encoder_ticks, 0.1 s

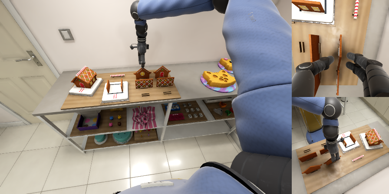R joints 115 25 -121 79 -73 23 149, 929 -208 169, 6 -1 -100, 99 -13 6, 35, tips 0 -30 176, 15 28 178, -15 28 178. Torso joints 657. Base. Camera 136 -26 614, 67 -18 -72, -26 -97 0
3357,2336,671,2945,1216,2305,3744,35,0,-30,176,15,28,178,-15,28,178,657,0,0,2048

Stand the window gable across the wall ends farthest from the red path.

3335,2338,666,2947,1235,2288,3750,28,0,-26,176,15,23,178,-15,23,178,657,0,0,2048
